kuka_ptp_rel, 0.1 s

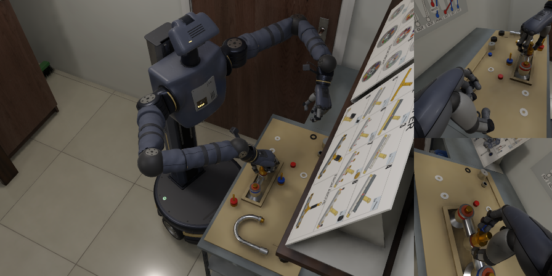R joints 111 39 -112 113 97 -40 8, 482 -41 94, 0 0 -100, 44 90 0, 39, tips 15 20 124, 24 74 126, 6 74 125, -10 40 66, -21 39 59. L joints 88 80 -82 113 117 -56 8, 456 252 140, -23 -44 -87, -88 47 0, 25, tips 16 -19 106, 16 -75 108, 6 -43 74, -10 -40 66, -21 -39 59. Torso joints 619. Base. Camera 1143 -833 1556, -49 40 -77, 69 73 -7

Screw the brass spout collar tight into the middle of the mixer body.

R: PTP_REL {A1 -5.97, A2 -0.36, A3 7.28, A4 -3.66, A5 4.58, A6 -6.69, A7 -13.21}
L: PTP_REL {A1 0.03, A2 0.06, A3 0.03, A4 0.03, A5 0.04, A6 -0.04, A7 -0.01}
L: GRIP(25.2)
